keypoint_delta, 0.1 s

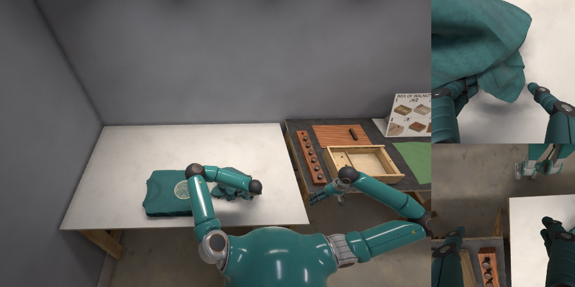R 534 999 485, 0 100 0, -100 0 -2, 126, tips 0 -75 146, 12 74 147, -12 74 147. L 184 1169 614, -1 94 34, 100 0 1, 86, tips 0 52 146, 12 -52 147, -12 -51 147. Base. Camera 1201, 0 76 65, 100 1 0

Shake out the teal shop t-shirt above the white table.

R500500500 L500504504494500500505500501t500499500i500505500m500505500 B500500500
